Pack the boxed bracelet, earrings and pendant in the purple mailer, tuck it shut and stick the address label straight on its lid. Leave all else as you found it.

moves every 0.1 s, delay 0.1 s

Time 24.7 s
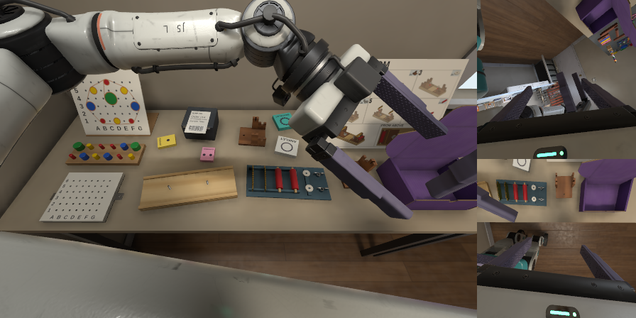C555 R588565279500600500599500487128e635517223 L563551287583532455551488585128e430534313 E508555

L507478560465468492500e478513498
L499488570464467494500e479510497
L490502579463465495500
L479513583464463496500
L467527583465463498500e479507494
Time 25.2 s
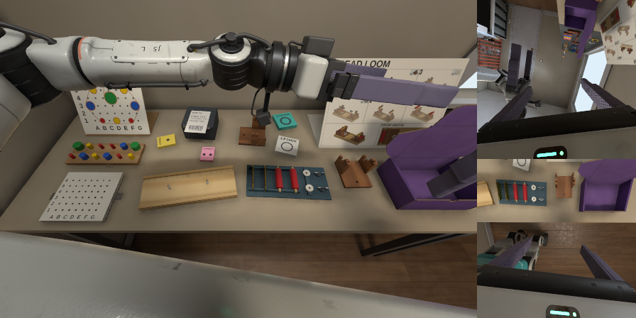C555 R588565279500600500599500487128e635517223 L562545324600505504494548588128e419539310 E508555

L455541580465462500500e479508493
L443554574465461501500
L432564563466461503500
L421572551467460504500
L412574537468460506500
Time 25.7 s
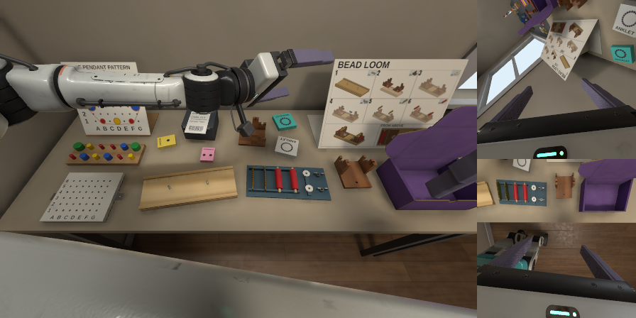C555 R588566279500600500599500487128e635517223 L532573362574528561452586519128e407545306 E508555

L405573523469459506500
L399569508470458507500e482503490
L396561494470459507500e481498489
L403545483472462507500e482496489
L418528478475466505500e484493490
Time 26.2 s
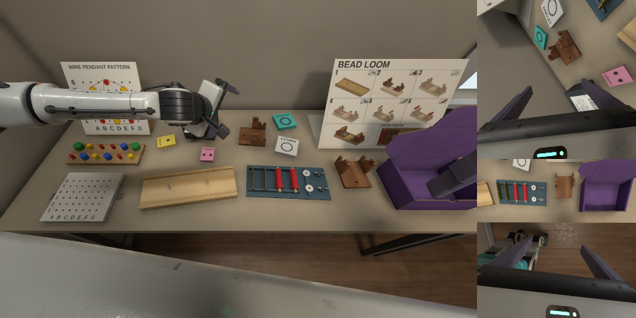C555 R588565279500600500599500487128e635517223 L478610367516573566463567436128e396546299 E508555

L435514476478472503500e486491491
L451503477480477501500e488491492
L463497478482481498500e489490492
L472492479485484497500e491489493
L478491479486486496500e490490492
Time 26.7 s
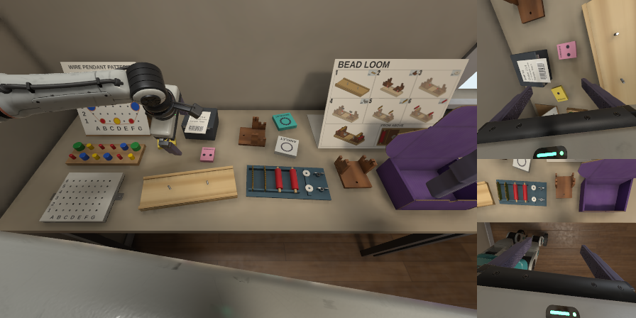C555 R588565279500600500599500487128e635517223 L449615354492593535500535406128e389541294 E508555

L484489480487487496500
L487489480488489496500
L490490481489491496500
L493490483490493496500
L495490486492494496500
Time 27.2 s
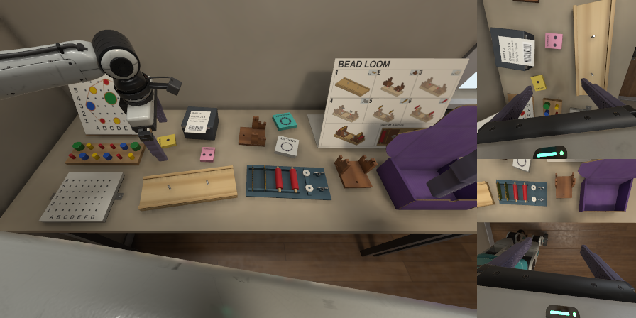C555 R588565279500600500599500487128e635517223 L441610343494599513520514403128e385538290 E508555

L497491489493495497500
L498494490494496498500
L499495493496497498500
L499497496e498496497
L499499498499500499500
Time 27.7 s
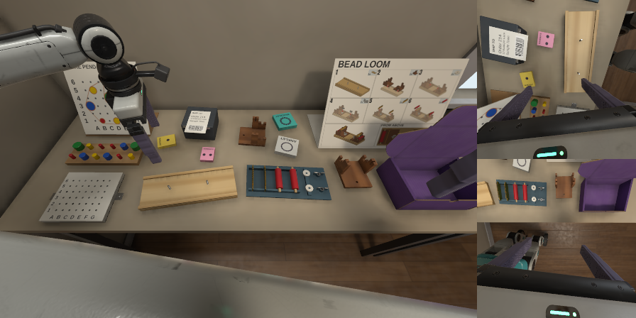C555 R588565279500600500599500487128e635517223 L440605337500600501530501405128e383537288 E508555

L500500499
hold
hold
L498503506500500500460
L496506513500500500460
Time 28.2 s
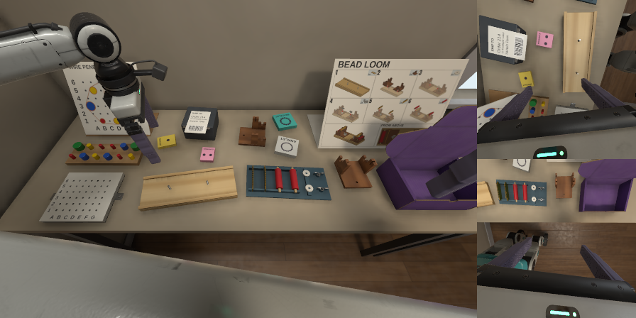C555 R588565279500600500599500487128e635517223 L440605337500600500529500404128e383537288 E508555

L493511524500500501460
L490516533
L488519539501500500460
L487519541501499500473
L487519541
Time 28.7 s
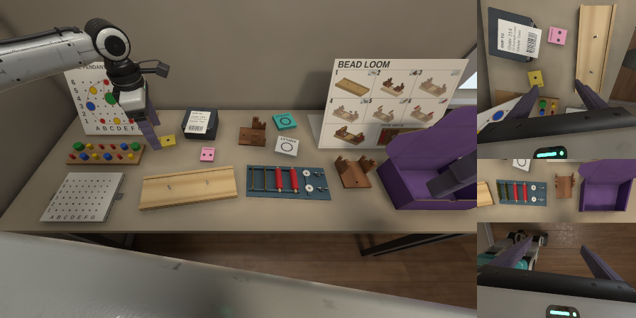C555 R588565279500600500599500487128e635517223 L434613353500600499530499404079e390540295 E508555

L489517538e522505517
L492513528
L495507517
L497503508
L499501504
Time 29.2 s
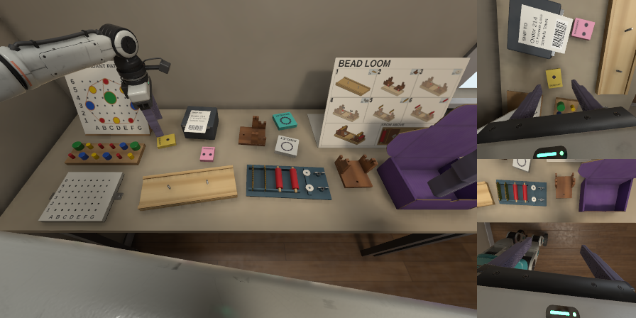C555 R588565279500600500599500487128e635516223 L430619367500600499530499405078e398542301 E508555

hold
hold
hold
L499507500500500500497
L499516501500501500500
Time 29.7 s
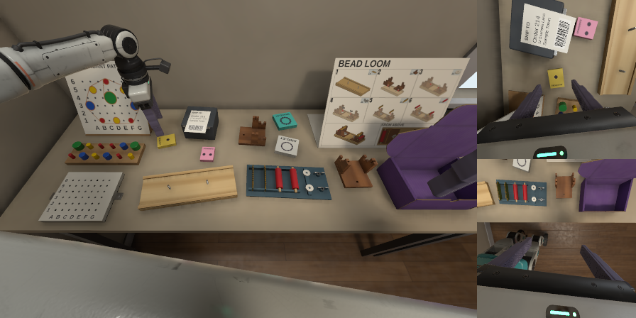C555 R588565279500600500599500487128e635516223 L429621368500600500530500405078e398543301 E508555

L498528501
L498536502
L499536501501500500497
L500529500
L500520500500500500497
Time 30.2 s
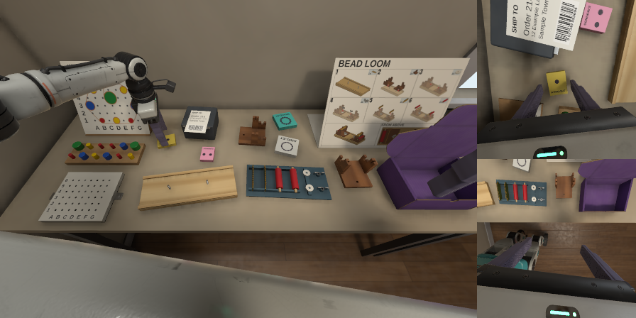C555 R588565279500600500599500487128e635516223 L429637368500600500529500404072e401550301 E508555

L500513501
L500506500500500500497
hold
L500500500501500500497
hold
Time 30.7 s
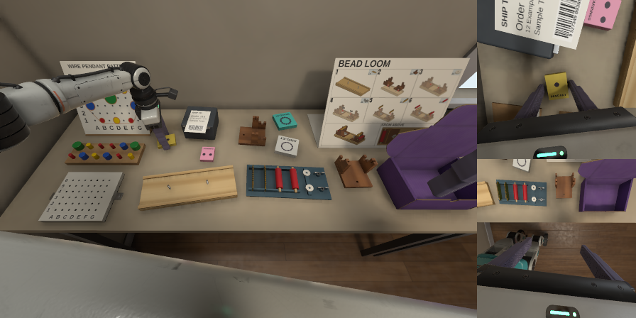C555 R588565279500600500599500487128e635516223 L429641369500600500529500404063e402552302 E508555

L500500500500500500497
hold
L500500500500500500497
hold
L500500500500500500497
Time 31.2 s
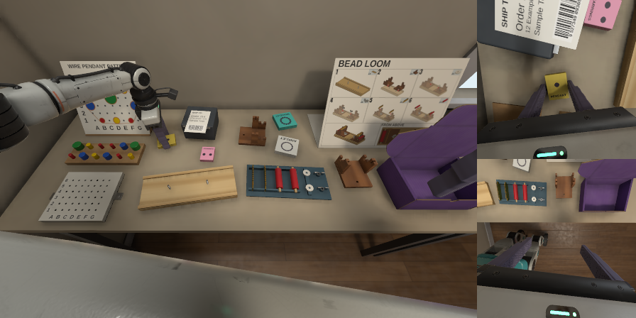C555 R588565279500600500599500487128e635516223 L429641369500600501529501404057e401552301 E508555

hold
L500500500500500500497
hold
L500500500500500500497
L500495500e500494501
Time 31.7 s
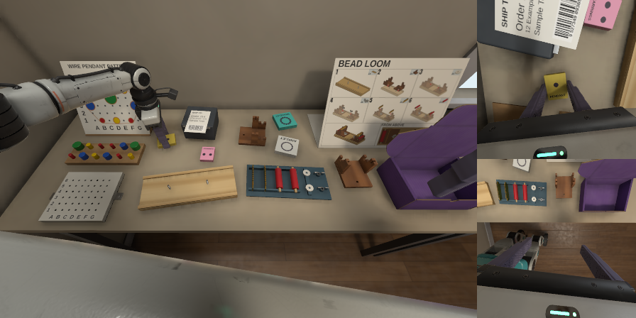C555 R588565279500600500599500487128e635516223 L429641368500600501529501404051e401552301 E508555

L500487500
L500474501
L500460500499500500500
L502451498499498500500
L505450495499495500500
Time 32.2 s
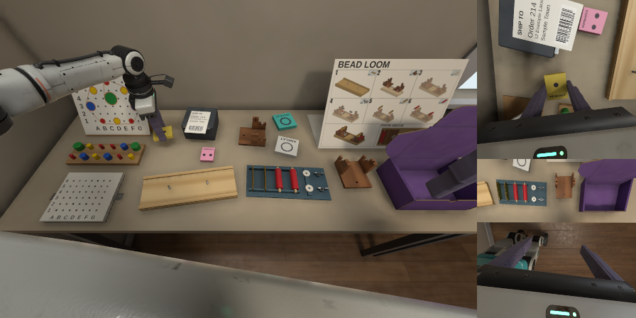C555 R588565279500600500599500487128e635517223 L429625368500600500531500405051e398545301 E508555

L510461491499491500500
L515479486499486500500e495489497
L519492483500482500500e495493497
L520496481500481500500e496496498
L520498480499481500500e497498498
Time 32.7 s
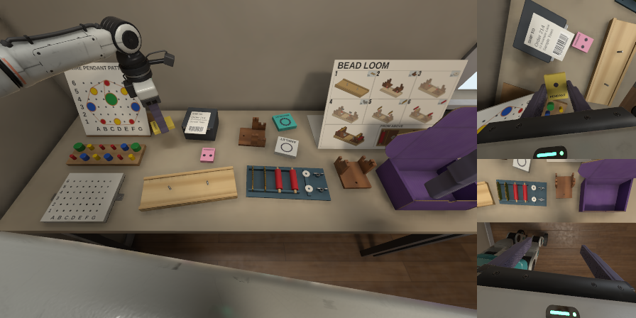C555 R588566279500600500599500487128e635517223 L437614361500600500555500416051e395540299 E508555

L521497481499481500500
L522498480499481500500
L522498479500481500500
L522498479500481499500
L523498479500481499500
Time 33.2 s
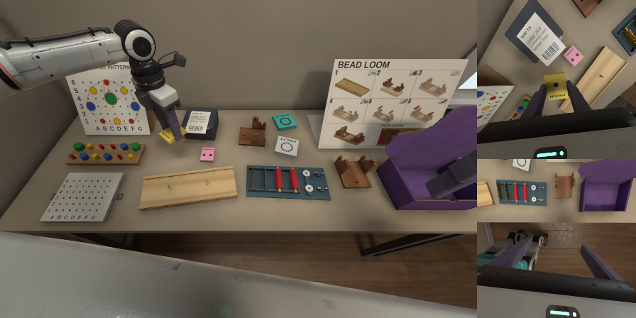C555 R588566279500600500599500487128e635517223 L449612350500600500580500441051e395539299 E508555

L524499478499481500500
L525499477499482500500
L525499476499482499500
L525499476500481499500e506498504
L526498476500481500500e509496506
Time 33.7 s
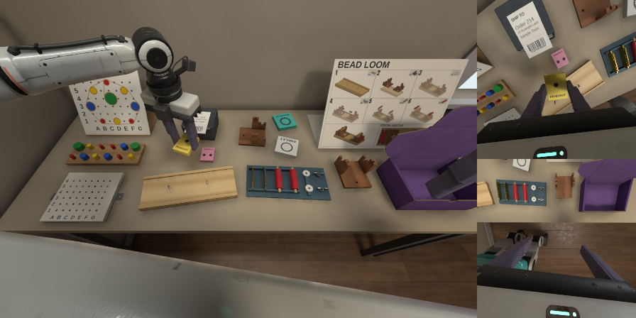C555 R588566279500600500599500487128e635517223 L463612338500600500596500472051e397540300 E508555

L527498476499481500500e513498508
L527498475499481500500e514501508
L528498474500481500500e514501508
L529498473500481499500e517498509
L529498473500481499500e520499509
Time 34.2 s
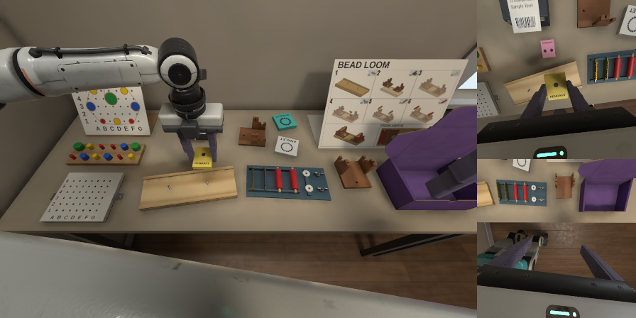C555 R588565279500600500599500487128e635517223 L478610324500600500600500507051e405538305 E508555

L525497477499484500500
L518498483499488500500
L510499490500493499500
L504499496500497499500
L501500499
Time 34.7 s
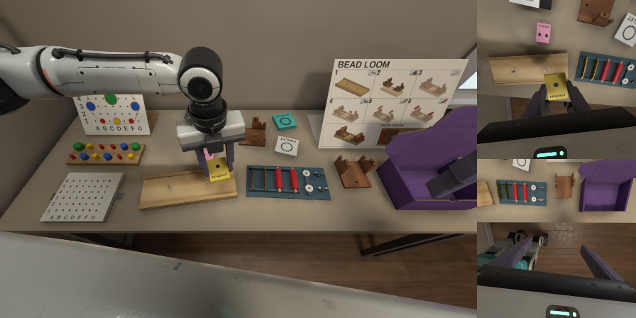C555 R588565279500600500599500487128e635517223 L487609316501600500597499526051e411539308 E508555

hold
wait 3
R498501500500501501500
R496501501500502502500
R493502501499504503500
R490502502499506504500
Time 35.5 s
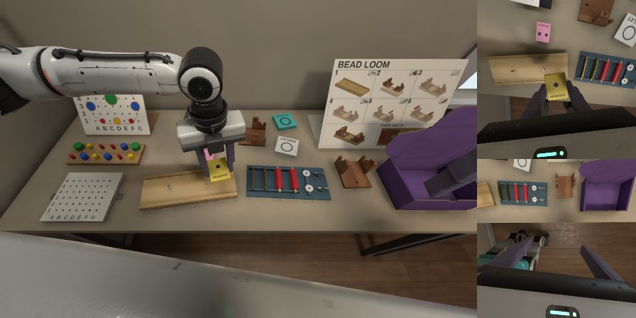C555 R587566280498600500599502485128e635517224 L487610316501600500597499526051e411539308 E508555

R487503503499507506500
R484503503499509507500
R481503503498511508500
R478503504497513509500
R475503505496515511500
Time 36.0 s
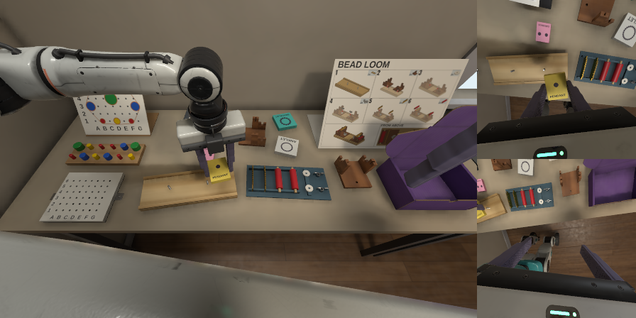C555 R579567281486599498594513468128e634516226 L487610316501600500597499526051e411539308 E508555

R473502505495517512500
R471501506493519513500
R468499507492520514500
R466498508490522515500e500504509
R465496509488524515500e500505510
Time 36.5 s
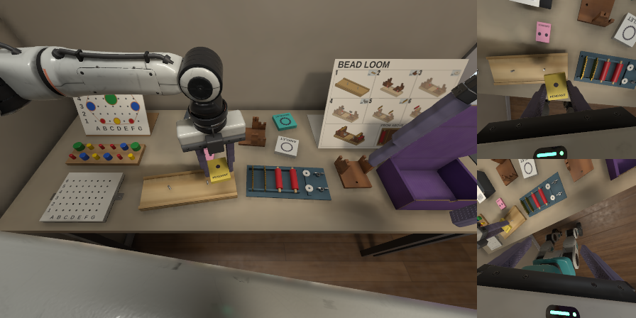C555 R562568284462592495572526436128e634516230 L487610316501600500597499526051e412539308 E508555

R465494512486526516500
R465492514483528517500
R465490516481529518500
R466488519478530518500
R467487522475532519500e500507510
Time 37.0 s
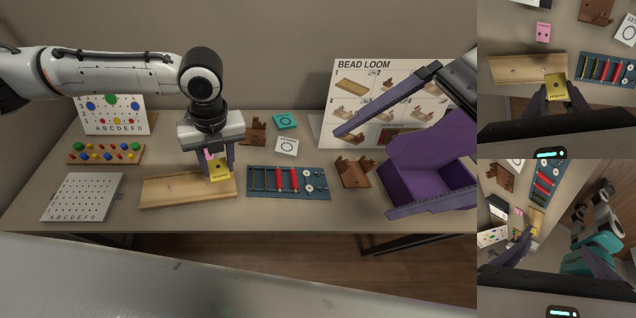C555 R543564291433574495522514404128e633517235 L487609316501600500597499526051e412539308 E508555

R469486526472533519500e500510511
R473486531470533520500e499509512
R477487536468533521500e499507511
R481490541465535522500e499508511
R485494546463536522500e499510512
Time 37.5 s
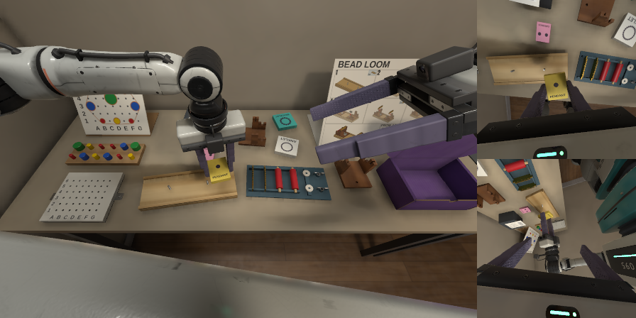C555 R529557305413549507472463412128e633520241 L487609316501600500597499526051e412539308 E508555

R491498551463537523500
R498505554464537523500 L500500500
R504513552468536522500
R509518548474534518500
R514521542479532514500
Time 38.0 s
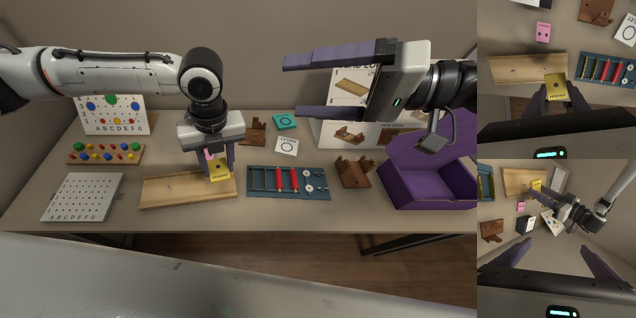C555 R525559335415528545465407491128e630524250 L487610316501600500597499526051e412539308 E508555

R518521537484530511500
R521521531489529509500e496504510
R524518525493528506500e495500510
R527512521497527504500e495497510
R531507519499526500500
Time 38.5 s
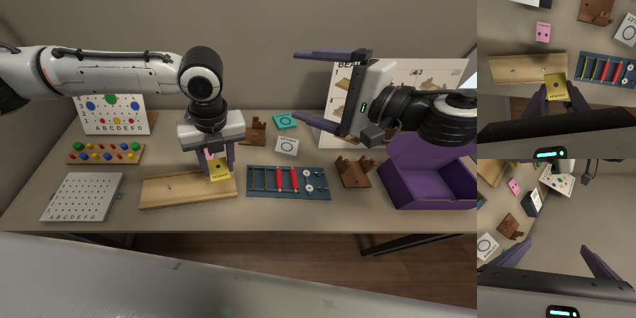C555 R536570352444529578488404527128e628525255 L487609316501600500597499526051e412539308 E508555

R535502516501524495500
R538493514502521486500e493489508
R532487509501515479500e495488505
R521484504499507476500e495487503
R511483500498501477500e495485501
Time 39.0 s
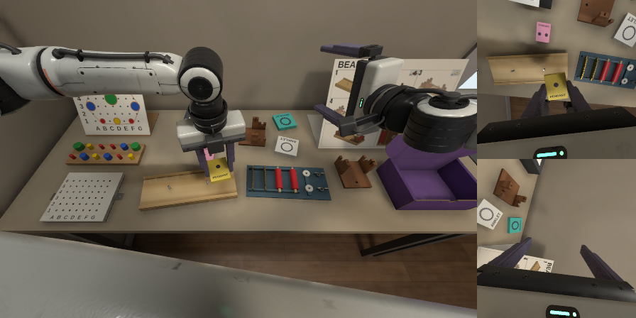C555 R553568359482534592478407530128e625520259 L487610316501600500597499526051e412539308 E508555

R505484498497497479500e496485499
R501484497495495481500e497487498
R501486496494494482500e497489498
R501488495494494483500e498490498
R504491493492495485500e498491498
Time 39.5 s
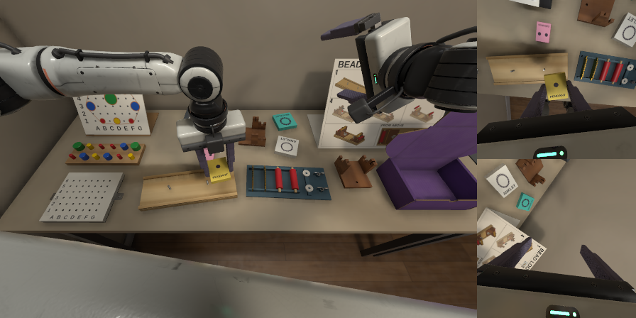C555 R555559358491546588443425533128e623513258 L487609316501600500597499526051e412539308 E508555

R507496491490496488500e498492497
R511501490487499491500e499494498
R515507488485502495500e499497499
R517513486483505498500e500499500
R520518483482508500500e501502501
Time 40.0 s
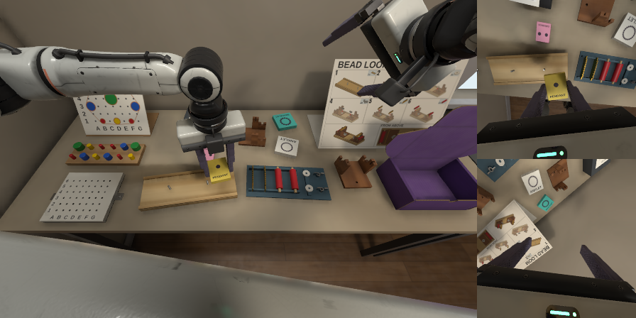C555 R561559352498566575431445547128e623510257 L487610316501600500597499526051e412539308 E508555

R520521480481510503500e500503502
R520522477480511504500e501505502
R519522475480512505500e500505503
R517521473480513505500e500506504
R514519472480513505500
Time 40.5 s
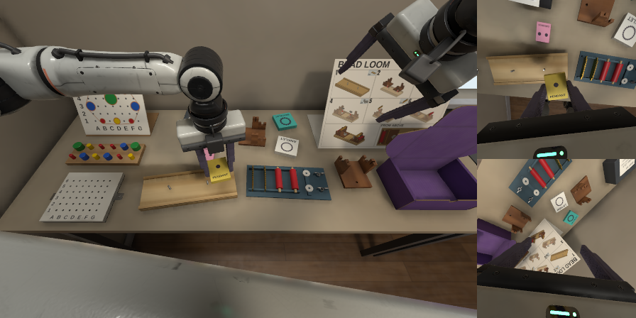C555 R571569342505587550444461573128e623512257 L487609316501600500597499526051e411539308 E508555

R511516472481512505500
R509513474483511505500
R507510476485510504500
R505508478487508504500e500506503
R503506481488506503500e501508503
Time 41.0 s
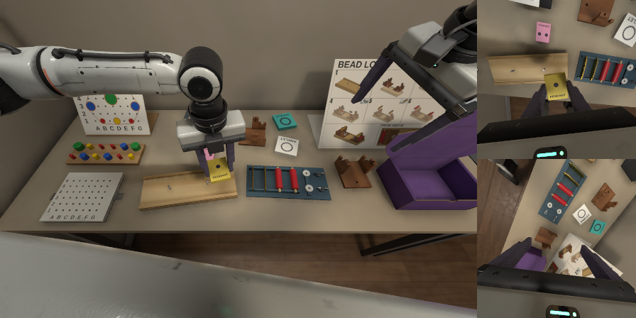C555 R577578326503599515466487593128e623515259 L487609316501600500597499526051e411539308 E508555

R503504485490505502500
R502502489493504502500
R501501492496503501500
R501501496498501501500
R500500499499500500500
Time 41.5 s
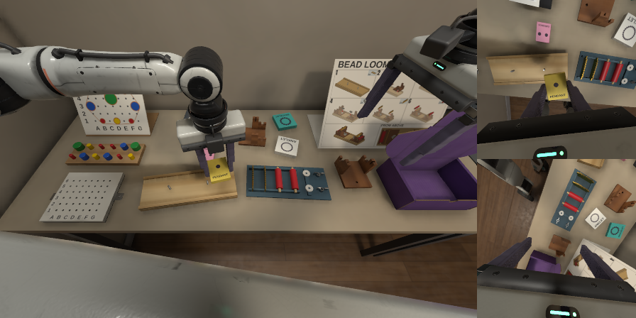C555 R578579320500600501474499596128e624517259 L487609316501600500597499526051e412539308 E508555

hold
hold
hold
B499500499
B493500493
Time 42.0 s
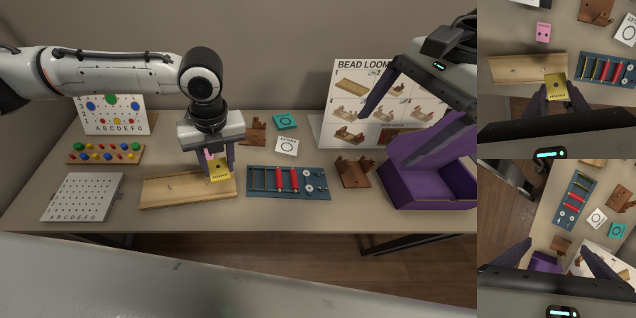C555 R578579320500600500474500596128e623517260 L487610316501600500597499526051e411539308 E508555

B484500483
B473501471
R501499497 L501499498 B463501461
L501499499 B454502452
B447503444
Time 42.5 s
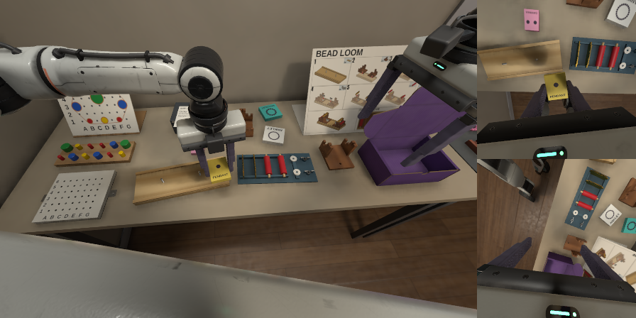C555 R578580319500600500474500596128e623517259 L487610316501600499597499526051e412539308 E508555

B441503438
R500499499 B437504433
B434504430
R500500499 B433505428
L500500500 B434505429
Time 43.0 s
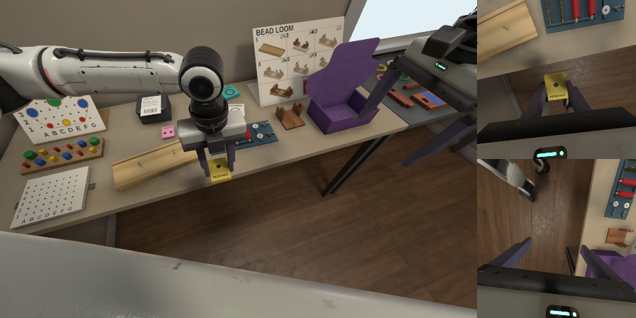C555 R579580319500600500474500596128e623517259 L487609316501600499597500526051e412539308 E508555

B436504431
B439503435
B444503440
B451503447
R499500502 B459502456
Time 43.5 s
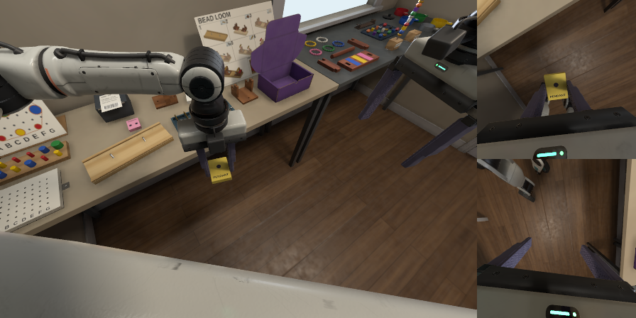C555 R579580319500600500474500596128e624517260 L487609316500600500597500526051e412539309 E508555

L499501501 B467501466
R499501502 B477501476
B488500486
L498500501 B498500493
B508500491
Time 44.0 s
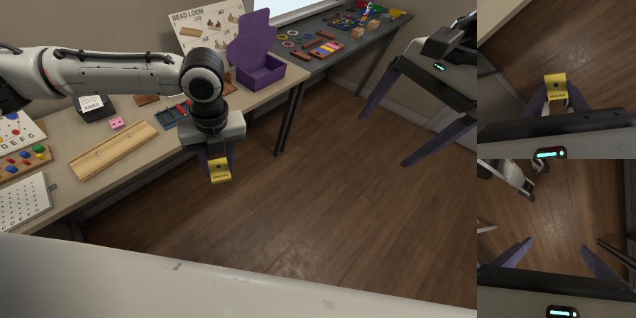C555 R578580320500600500474500596128e624517260 L487609316501600500597499526051e412539308 E508555

R500500501 L500500501 B517500480
B526499467
L502501501 B534498456
R502501500 B542498446
B548497438
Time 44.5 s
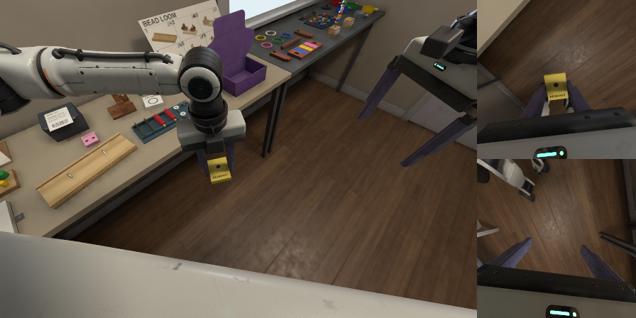C555 R579579320500600500474500596128e624517260 L487609316501600500597499526051e412539308 E508555

L501500501 B553497432
B556496427
B559496423
B560495422
B560496423
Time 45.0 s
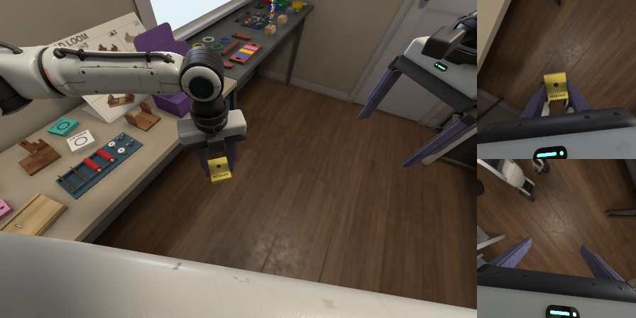C555 R579579319500600500474500596128e624517259 L487609316501600500597499526051e412539308 E508555

B558496426
B554496430
B549497437
B543498444
B536498453
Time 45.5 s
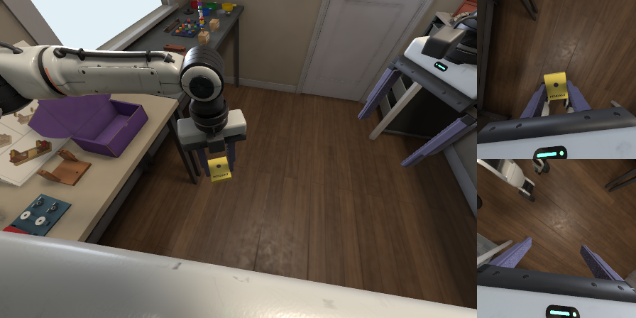C555 R579580319500600500474500596128e624517259 L487609316501600499597500526051e412539308 E508555

L499500499 B528499464
B519499475
R499499500 B510500487
R498499500 L498499499 B504500498
B503500508
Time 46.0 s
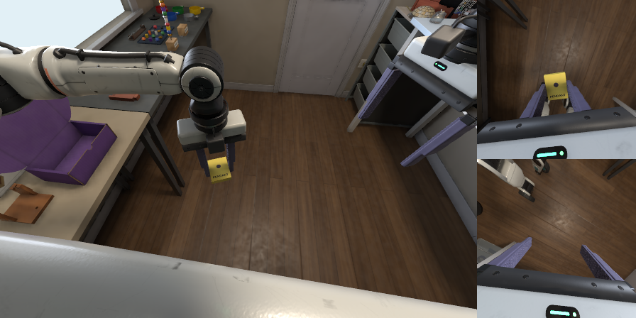C555 R578580320500600500474500596128e623517260 L487610316501600499597500526051e411539308 E508555

B508500517
B514501525
R500501502 B519501533
B523501541
B526501548
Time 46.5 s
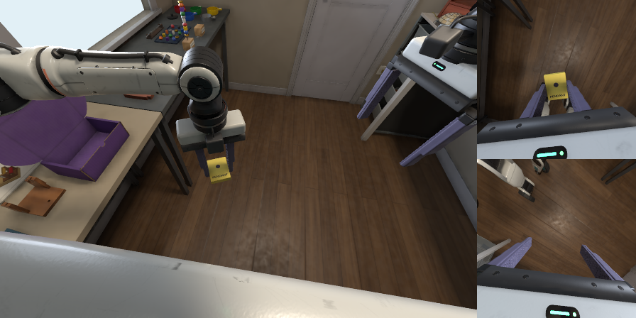C555 R578579320500600500474500596128e623517260 L487609316501600500597499526051e411539308 E508555

B530501555
R499500501 L499501500 B533502561
B536502566
B538503571
B540503575
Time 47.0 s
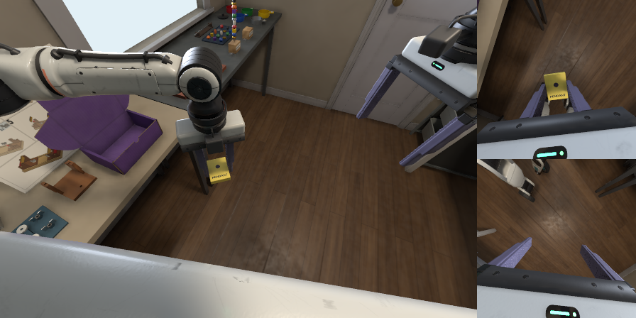C555 R578579320500600500474500596128e624517255 L486610316501600500597499526051e413539308 E508555

B542503579
B544503581
B544503582
R499500501 B544503582
R499500500 B544504582
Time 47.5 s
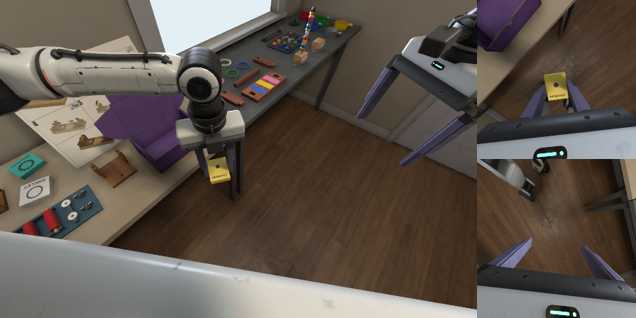C555 R578580320500600500474500596128e623517260 L486610316501600500597499526051e411539308 E508555

B543504580
L499500500 B542503578
B540502575
B538502571
B535502566
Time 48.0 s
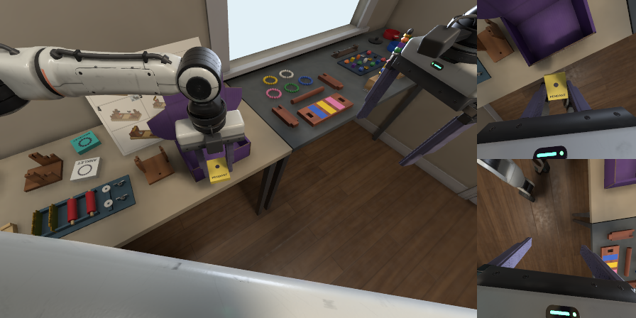C555 R578580320500600500474500596128e623517260 L486610316501600500597499526051e411539308 E508555

B533502560
B529502554
R501500499 B525501547
L501499500 B521501540
B518501532
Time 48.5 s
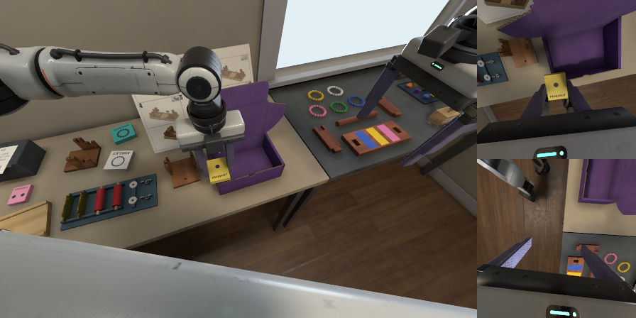C555 R578580320500600500474500596128e624517257 L486610316501600500597499526051e412539308 E508555

B513500524
B508500516
R501499498 L501500499
hold
hold
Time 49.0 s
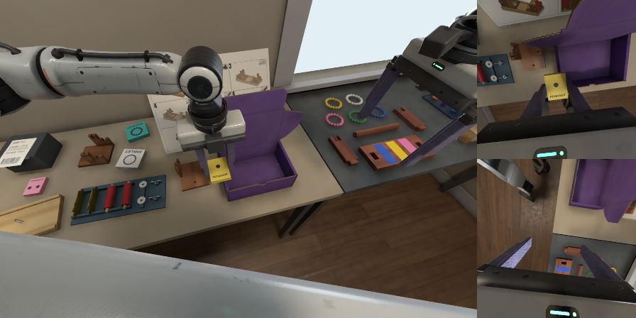C555 R578580320500600500474500596128e623517260 L487610316501600500597499526051e412539308 E508555

hold
hold
L505501505
L511502511
L520504520
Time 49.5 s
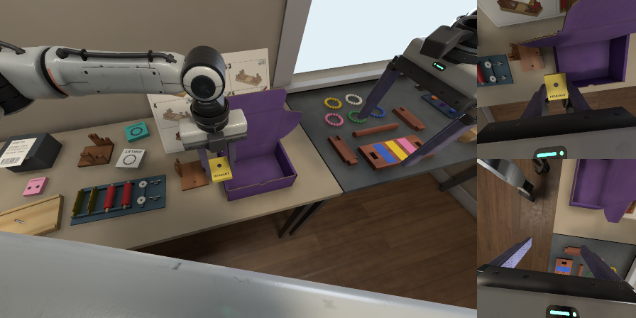C555 R578579320500600500474500596128e623517260 L489610318501600500597499526051e414539309 E508555

L527506527
L527513528501500501500
L522522523
L512531513
L504538505
